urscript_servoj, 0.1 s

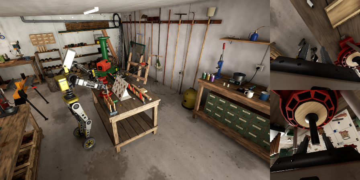R joints 58 16 -81 93 23 -109 -67, 489 -109 912, 46 -46 -76, 71 70 0, 46. L joints 102 36 -126 104 -87 60 -88, 421 169 914, -1 0 -100, 46 -89 0, 38. Torso joints 474. Base. Camera -452 -1819 1878, 60 64 -48, 71 -70 -5
servoj([1.0156, 0.2842, -1.4100, 1.6273, 0.4002, -1.9061, -1.1751]) # right
rq_move(148) # right
servoj([1.7739, 0.6362, -2.1939, 1.8218, -1.5175, 1.0488, -1.5411]) # left
rq_move(166) # left
set_torso([0.474])
set_base([0.000, 0.000, 0.0000])

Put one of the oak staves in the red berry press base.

servoj([1.0458, 0.2885, -1.3850, 1.6645, 0.4263, -1.9537, -1.1894]) # right
